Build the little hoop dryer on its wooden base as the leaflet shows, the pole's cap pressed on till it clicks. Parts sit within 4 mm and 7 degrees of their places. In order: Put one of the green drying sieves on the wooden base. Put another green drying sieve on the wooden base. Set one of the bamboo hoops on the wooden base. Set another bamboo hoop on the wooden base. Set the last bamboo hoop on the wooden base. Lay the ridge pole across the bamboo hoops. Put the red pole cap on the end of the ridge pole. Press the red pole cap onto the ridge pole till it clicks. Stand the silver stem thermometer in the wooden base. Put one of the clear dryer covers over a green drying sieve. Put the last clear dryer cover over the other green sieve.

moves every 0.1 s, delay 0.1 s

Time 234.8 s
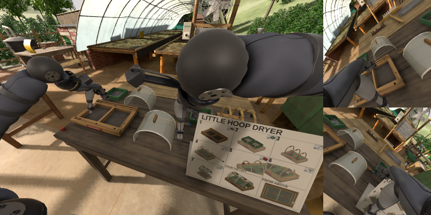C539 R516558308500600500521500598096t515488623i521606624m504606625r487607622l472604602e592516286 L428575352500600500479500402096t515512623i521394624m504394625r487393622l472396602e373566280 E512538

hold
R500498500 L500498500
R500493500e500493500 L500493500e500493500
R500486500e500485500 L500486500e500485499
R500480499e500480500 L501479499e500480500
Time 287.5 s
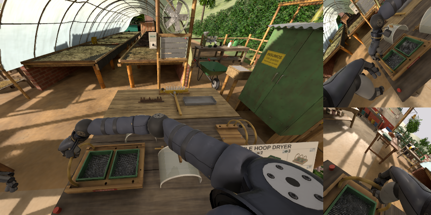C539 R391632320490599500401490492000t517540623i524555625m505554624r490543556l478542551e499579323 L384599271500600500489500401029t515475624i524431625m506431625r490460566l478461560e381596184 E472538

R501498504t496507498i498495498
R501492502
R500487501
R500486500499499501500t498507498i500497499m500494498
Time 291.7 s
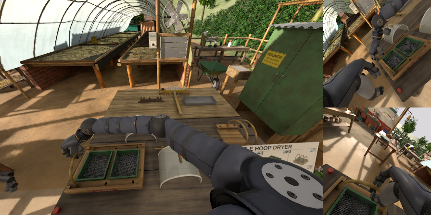C539 R392631321486599493401485495022t515528624i523565626m506565625r490540565l478539559e501581323 L384599271500600500489500401029t515475624i524431625m506431625r490460566l478461560e381596183 E472538

R500471500e501483506
R500478500
R500488500
R500496500
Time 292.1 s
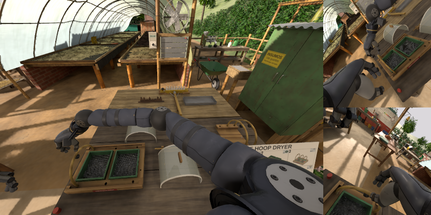C539 R391620321486599493401485495022t515528624i523565626m506565625r490540566l479539559e502574326 L384599271500600500489500401029t515475624i524431625m506431625r490460566l478461560e381596183 E472538

hold
hold
R500498500 L500498500
R500492500e500492500 L500491500e500492500
R500483500e500483500 L500483500e500483500
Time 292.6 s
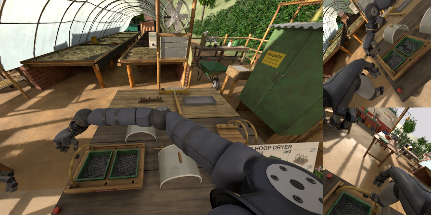C539 R391619321486599493401485495022t515528624i523565626m506565625r490540566l479539559e502573326 L384599271500600500489500401029t515475624i524431625m506431625r490460566l478461560e381596183 E472538

R501477500e500478500 L501477500e499478500
R501475499e500478501 L501475500e498477501
R501477500e500479501 L501477500e499478500
R500480500e500480500 L500480500e500480499
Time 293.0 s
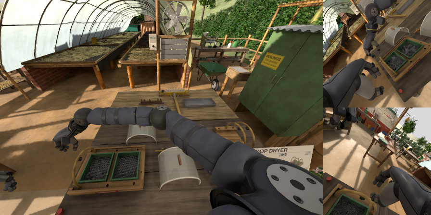C539 R391618321486599493401485495022t515528624i523565626m506565625r490540566l479539559e502572326 L384597271500600500489500401029t515475624i524431625m506431625r490460566l478461560e380595183 E472538

R500481500e500481500 L500481500e501481499
R500483500e500481499 L500483500e502483499
R501490500e500486499 L501490500e503488498
L501497500
